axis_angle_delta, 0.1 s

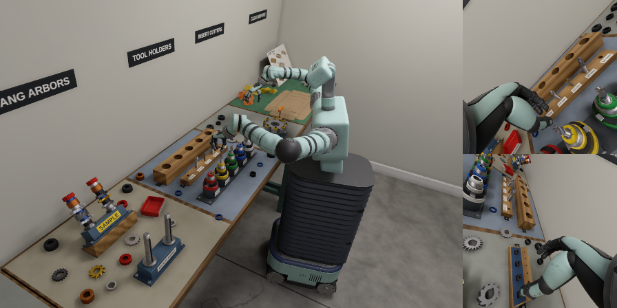R 479 -343 202, 0 0 -100, 87 49 0, 62, tips 13 2 105, 20 77 105, 6 77 105. L 545 264 200, 3 -3 -100, -96 26 -3, 12, tips 13 -25 105, 21 -49 106, 5 -52 106. Base. Camera 254 1501 1002, 15 -82 -55, -97 -22 6

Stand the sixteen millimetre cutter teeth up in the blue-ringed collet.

right position: 0.1 0.0 -0.1; rotation: 0.68 0.71 0.20 0.1; gripper: 6.3; thumb: 0.0 -0.1 0.0; index: 0.0 0.1 0.0; middle: 0.0 0.0 0.0
left position: 4.0 -1.6 -1.5; rotation: 0.87 0.50 0.00 0.8; gripper: 3.0; thumb: -0.1 0.7 0.0; index: 0.0 -1.2 0.0; middle: 0.0 -0.9 0.0
base: 0.0 0.0 0.0
